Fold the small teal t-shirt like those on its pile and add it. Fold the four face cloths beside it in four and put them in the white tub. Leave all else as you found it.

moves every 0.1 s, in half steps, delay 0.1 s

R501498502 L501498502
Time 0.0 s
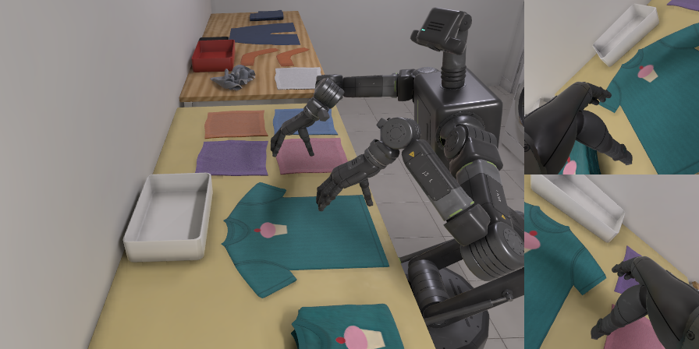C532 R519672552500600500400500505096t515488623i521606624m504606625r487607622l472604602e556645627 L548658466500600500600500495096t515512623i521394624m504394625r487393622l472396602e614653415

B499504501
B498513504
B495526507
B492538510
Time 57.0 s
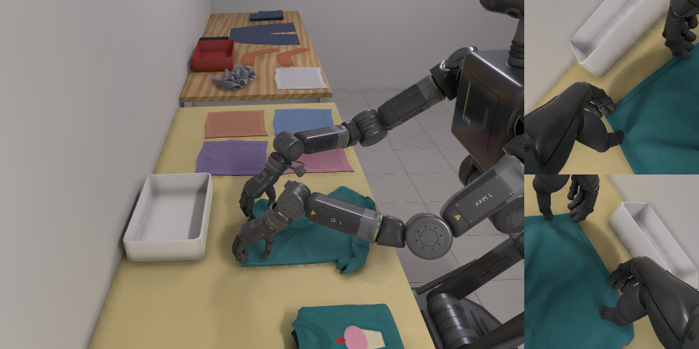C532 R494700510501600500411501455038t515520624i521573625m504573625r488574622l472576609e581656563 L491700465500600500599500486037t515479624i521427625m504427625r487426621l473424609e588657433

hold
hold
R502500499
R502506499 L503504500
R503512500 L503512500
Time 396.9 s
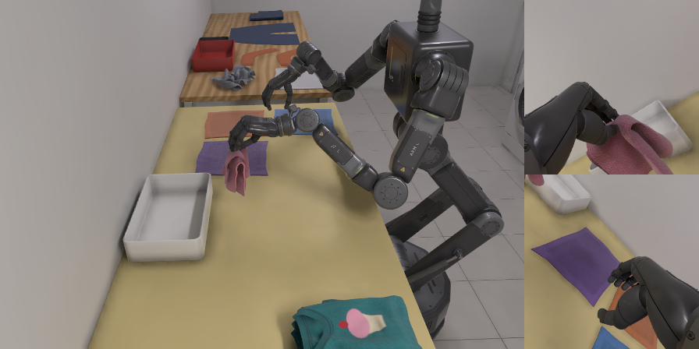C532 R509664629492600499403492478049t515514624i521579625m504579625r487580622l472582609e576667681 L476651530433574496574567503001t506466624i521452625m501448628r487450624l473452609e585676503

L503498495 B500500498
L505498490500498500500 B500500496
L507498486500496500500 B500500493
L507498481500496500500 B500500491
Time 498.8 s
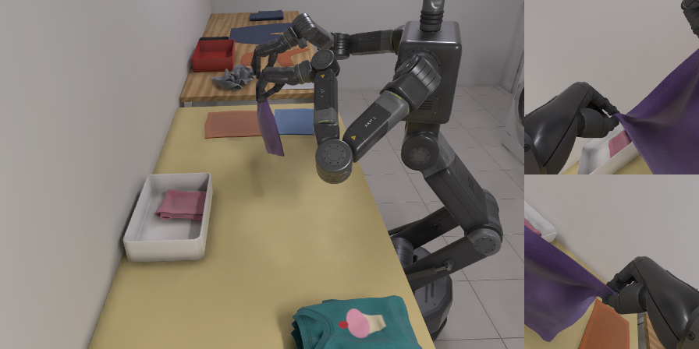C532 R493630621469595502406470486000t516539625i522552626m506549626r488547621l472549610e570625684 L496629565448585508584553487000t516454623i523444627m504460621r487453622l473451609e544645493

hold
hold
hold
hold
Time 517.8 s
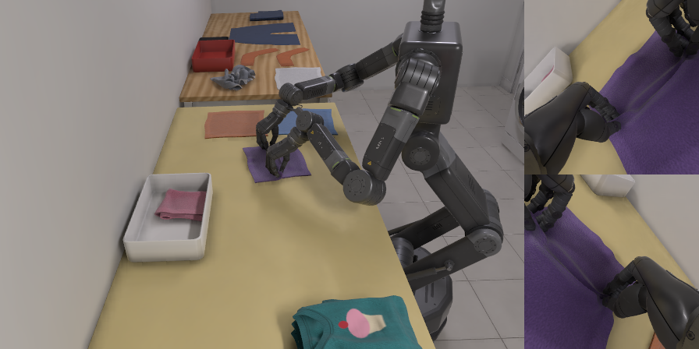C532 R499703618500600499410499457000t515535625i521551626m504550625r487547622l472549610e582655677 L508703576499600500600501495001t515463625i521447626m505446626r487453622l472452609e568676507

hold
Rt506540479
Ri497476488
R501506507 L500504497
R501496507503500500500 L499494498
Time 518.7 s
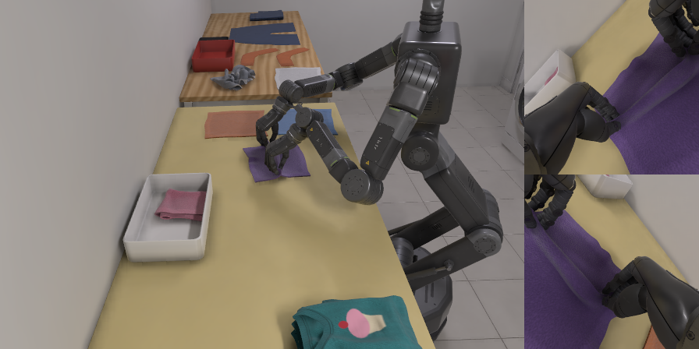C532 R498699618499600500410499457000t515536625i522551626m502549625r487547622l472549610e582654678 L507698576499600500600501495001t515463625i521447626m505446626r487453622l472452609e567675507

R500452506 L498454501497502503500
R500452506500500503500 L497454500498502504500
R500458506 L497460500
R501470504500500503500 L497468500
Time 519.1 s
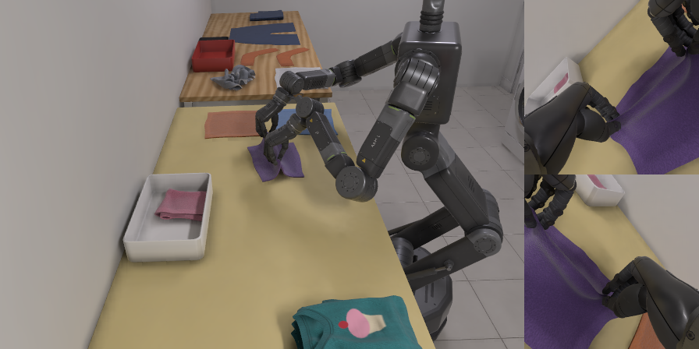C532 R498690619496600500409497458000t515536625i522551626m502549625r487547622l472549610e581652680 L506690576496600499600504494001t516463625i521447626m505446626r487453622l472452609e563674509

R501482504 L500480500
R501490504
hold
hold
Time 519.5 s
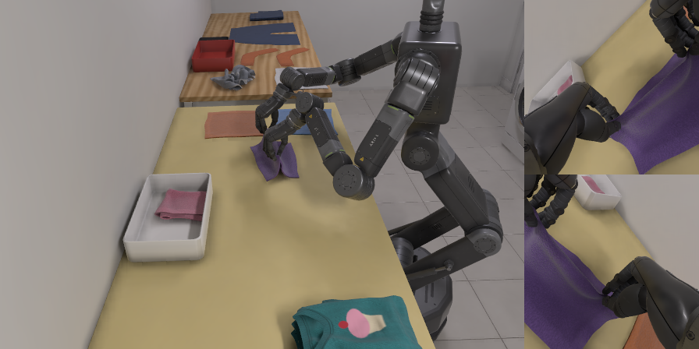C532 R498687619496600499409496458000t515536625i522551626m502549625r487547622l472549610e581650681 L506686576496600499600504494001t516463625i521447626m505446626r487453622l472452609e562673510

R503482503501508504500 L494484500500506503500
R504466505501514507500 L486468502500512506500
R504452507501520507500 L476454502499520508500
R504444507499524508500 L471446506501524510500
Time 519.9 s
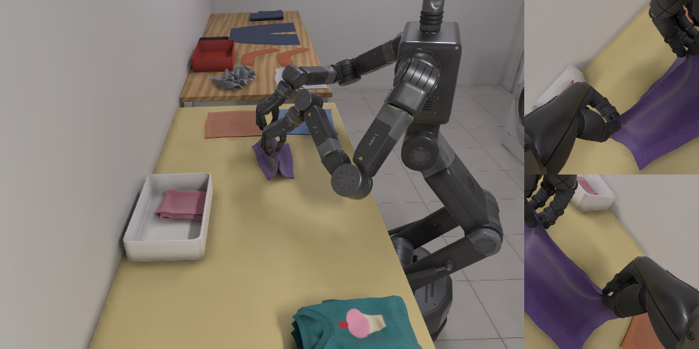C532 R498684619493600500408494462000t515536625i522551626m502549625r487547622l472549610e581650681 L504684576494600499599506490001t516462625i521447626m505446626r487453622l472452609e560672509

R505440506501528510500 L465442509499528511500e466466485
R505444506501530510500 L464446510499530511500e466466485
R505454506499530511500 L459454511500530513500
R505468506499530511500 L461466513502530511500
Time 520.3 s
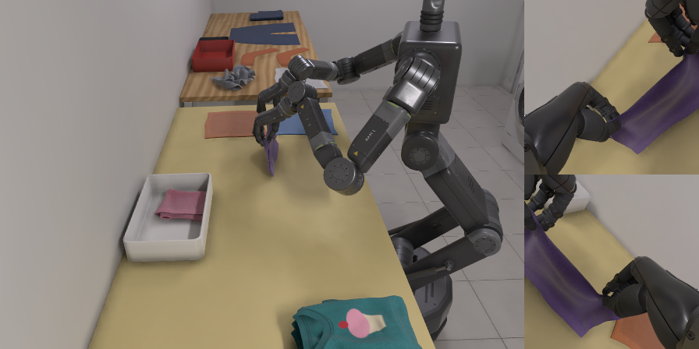C532 R498672621486599502402487482000t515536625i522551626m502549625r487547622l472549610e580649681 L496672578487599500595513470001t516462625i521446626m505445626r487453622l472452609e554666507

R504476507502528511500e492500491 L456476516503530513500
R501484510506528510500e491498489 L453482522506530513500
R498488513508528512500 L448488529508528512500
R493490514508528512500m503489495 L443488535509528513500
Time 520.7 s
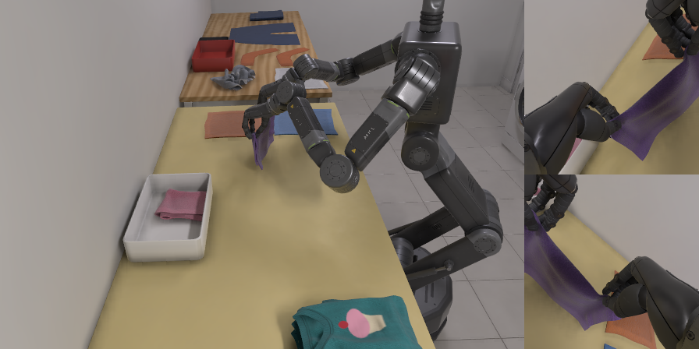C532 R498668622480598506402480500000t514536625i522551626m502549625r487547622l472549610e579649679 L488668581480598505587520454001t517462625i521446626m505445626r487453622l472452609e550663505

R492492515508528512500 L443490541507530515500
R489492518508528512500 L442490547507530515500
R489492518508528512500 L442492547509530513500
R487492519509528513500 L444492548509530513500
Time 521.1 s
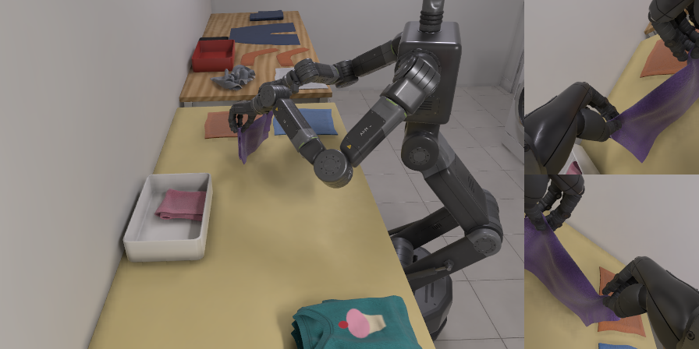C532 R495666626474595517407471520000t514536625i522551626m502549626r487547622l472549610e577650675 L474666590473595516572531438001t517461624i521446627m505445626r487453622l472452609e546660507

R489494515509528513500t506540480 L448494544509528513500
R490496513506530513500 L456494541507528515500
R493496511506528513500 L465496533507528515500
R495498510508528512500 L474496525509528513500
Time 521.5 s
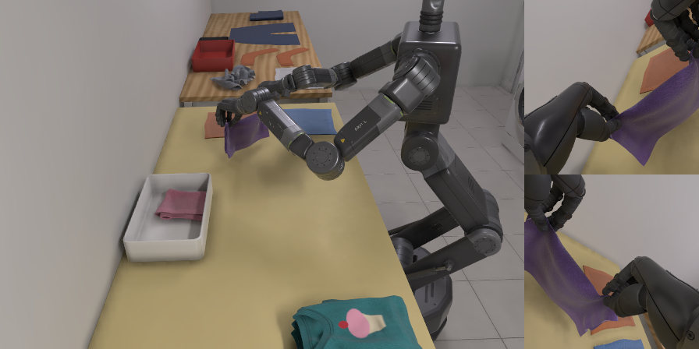C532 R492665629470591527415461536000t513537625i522551626m502550626r487547622l472549610e575651670 L464666598469592526555539426001t518461624i521445627m505445626r487453622l472452609e541656512

R498500504510522515500t507539479m504488493 L485500513510524515500
R503506497514518517500e493500480 L495506504514518517500
R512522492518510518500 L509522492518510518500
R518534484520504520500 L517534483521502522500
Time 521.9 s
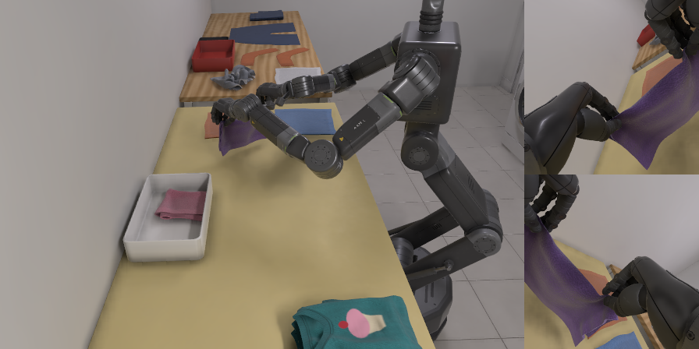C532 R492666630465585539426449544000t513537625i522551626m501550626r487547622l472549610e573651665 L461666601465585538539551423000t518460624i521445627m505445626r487453622l472452609e540655513

R526542478518500518500 L525542476520500520500
R531540471516500515500 L529540472516500515500
R537540463512500511500 L536540462512500511500
R543542455509500508500 L543540455509498508500i498526488
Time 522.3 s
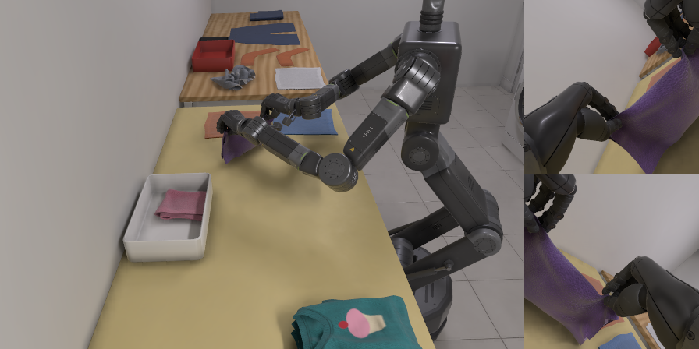C532 R496674625456575549433436538000t513538624i522551626m501550626r487547622l472549610e575656661 L465674596455575548532564430000t519460624i521444627m505445626r487453622l472452609e549662506

R546540453 L548540451
R546540453e511522467 L546538455501500502500
R545538457497500497500e511520470 L543536455497502500500
R543538458496500495500e512520468 L543538458497502497500
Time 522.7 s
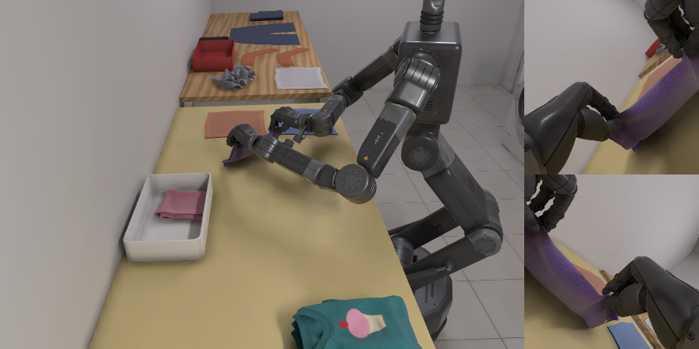C532 R504681617453572551435433536000t513538624i522551626m501550626r487547622l472549610e578661655 L473682588453572550531567432000t519460624i521444627m505445626r487453622l472452609e560665497

R541538459492500491500 L541538459492500491500
R540538461488500489500 L538538462487500488500
R535536464485500486500 L533534464484500487500
R531534471485500486500 L529532470484500487500
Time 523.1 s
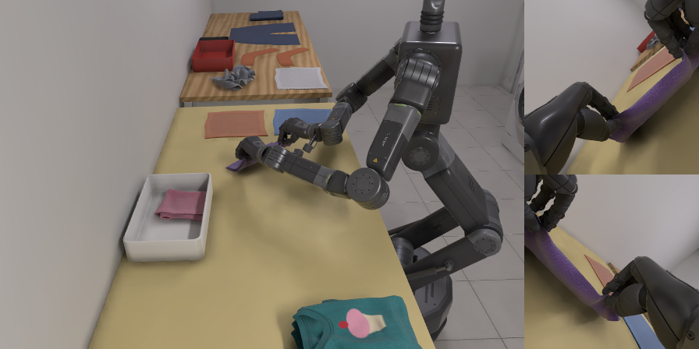C532 R513691607458578546431439539000t513538624i522551626m501550626r487547622l472549610e581666649 L482691578458578546534560428000t519460624i521444627m505445626r487453622l472452609e567664488

R523526478487500488500 L523526478488500489500
R518520484489500491500 L518520484491500492500
L511510491
R504502499 L503502497497500497500
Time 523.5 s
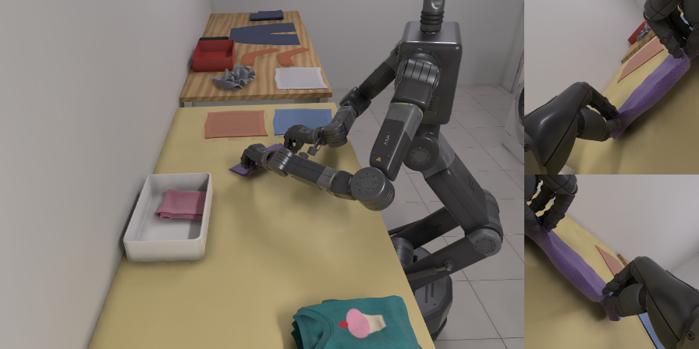C532 R517696602464585540427448544000t513538624i522551626m501550626r487547622l472549610e584669646 L486696573463584539538553424000t519460624i521445627m505445626r487453622l472452609e568661484

R501498502
hold
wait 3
L500496503
hold
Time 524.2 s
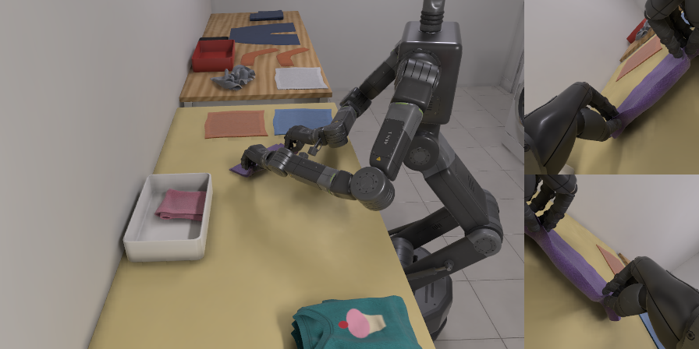C532 R517696602464585540426448544000t513538624i522551626m501550626r487547622l472549610e585669645 L486697573464585539538552424000t519460624i521445627m505445626r487453622l472452609e568660483

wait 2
Rt507535483i496479490m503490494r500502500l500502500 Lt501468483i498522490m500511494r500498500l500498500
Rt504517493i498497498m502500497r500510501l498509501 Lt499485493i499509495m499501497r500492501l499490501
Rt503496499i499511500m501513500r500515500l498520501 Lt497507499i500493498m499490499r499479502l499483501
Rt502487500i499517499m502519501r499521501l500519500 Lt496515500i499487499m499488499r500485500l500483500
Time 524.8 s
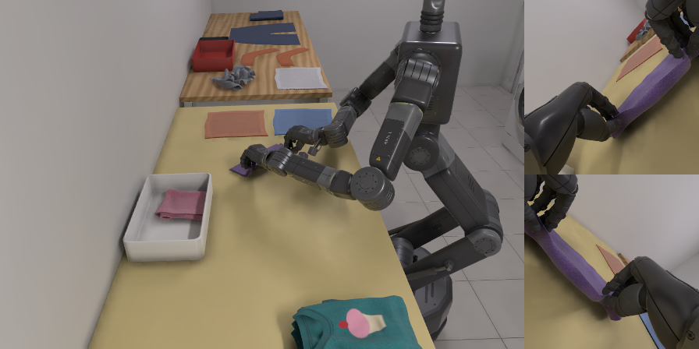C532 R517696602464585540426448544000t513538624i522553626m502552626r487552622l471553610e585669645 L486696573464585539538552424001t519460624i521443627m505444626r487449622l471446610e568660483

Rt502484500i499515498m502514499r500513500l501514499 Lt496517501i500487499m500487500r501491499
Rt501487501i499511499m502509499r501508499 Li500491500m500492500r501494499l501494499
Rt500496500i500504500m501502499r501502499l501502499 Lt499504501i500498500m500497501l501496499
Ri500500501 Lm500501500
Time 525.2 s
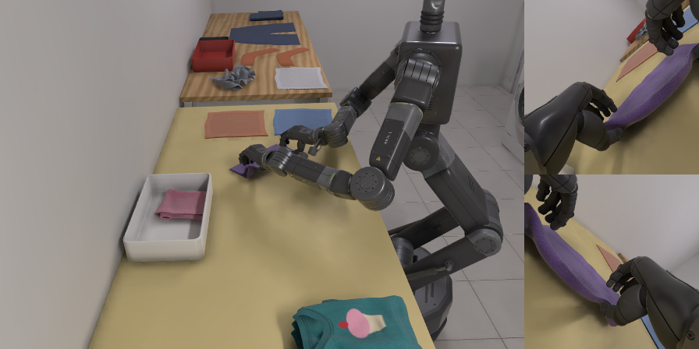C532 R517696602465585540426449544028t515525624i521568625m504568625r487568622l472570610e585669645 L486696573464585539538552424029t515475624i521431625m504431625r488435622l472432610e568660483

hold
Rt500501500 Ll500499500
Lt500499500
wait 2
R512486492493500495500t500494500i500506500m500506500r500506500l500507500 L511484491493500495500t500505500i500495500m500495500r500495500l500495500
R522470486487498490500t500489500i500511500m500511500r500511500l500509500 L517468483488500489500t500510500i500490500m500489500r500489500l500491500
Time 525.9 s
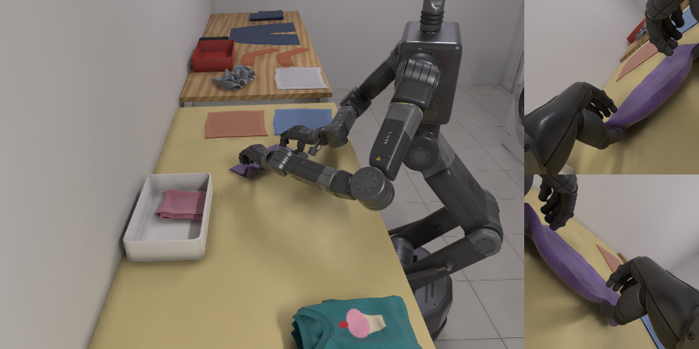C532 R517696602464585540426449544028t515525624i521568626m504569625r488569622l472571609e585669645 L486696573464585539538552424028t515475625i521431625m504432625r488431622l472429609e568660483

R522458492481494487500l500509500e493492516 L515454484484494485500t500515500i500485500m500484500r500488500l500485500
R512454511481488487500l500506500e485484541 L509452495487486482500t500517500i500484500m500483500r500486500l500484500
R504452541483482486500e493482572 L504452507489478481500r500488500
R502452567483476486500e507484594 L500452516490472479500
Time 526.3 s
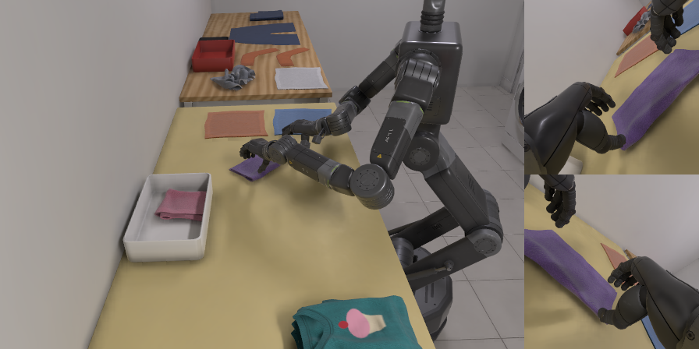C532 R521690601470591529421459546049t515515624i521579626m504579625r488579622l472580609e584668649 L489690570471591530546541421057t514489625i521417626m504417625r488418622l472414609e567656480

R502454582481476487500e521482608 L498456520490468479500l500499500
R503458587481476487500 L497462521490466479500i500499500
R503462577487478490500 L498474520493466482500
R503466566491480492500 L501484517495466485500
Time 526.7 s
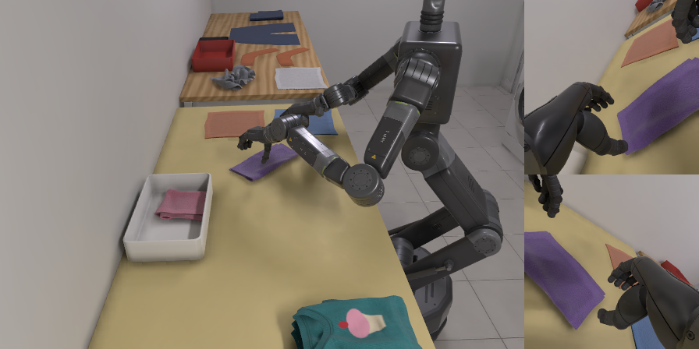C532 R521682613474596515412471538050t515514624i521579626m504580625r488580622l472582609e587664669 L489682572478595520564530429070t514496625i521411626m504411625r488410622l472410609e562660488

R504468557495484494500 L504490517497466490500
R504470554498484494500 L506490519495464491500
R504472554500486494500 L507492520495462491500
R506474553499486496500e521470556 L507492520496462493500
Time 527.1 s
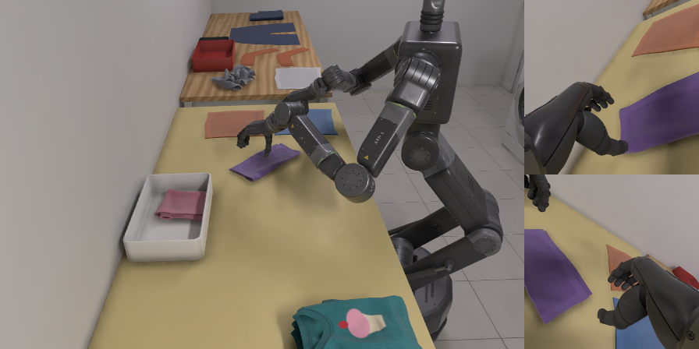C532 R522675627479598505406478526050t515514624i521579626m504580625r488580622l472582609e592660683 L489679576484598512583520448070t514496625i521411626m504411625r488410622l472409609e559665497

R506476550499486496500 L507492520496464493500
R506478550499486496500 L507494520496464493500
R506478547499486496500 L507494520496464493500
R506480544499486496500 L507496520495464491500
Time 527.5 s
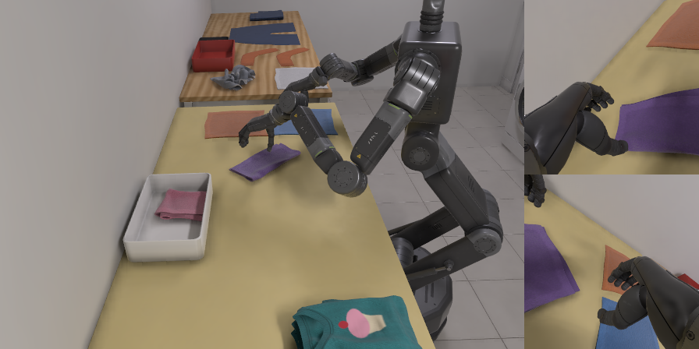C532 R523670637482598503403482516050t515514624i521579626m504580625r488580622l472582609e597654694 L490678579487599506595514472070t514496625i521411626m504411625r488410622l472409609e556669509

R505482543499486496500 L507494520495464491500
R504484541500486494500 L507496520496462493500
R504486541500488494500 L508498519498462494500
R504484539499490496500 L510500521499462496500
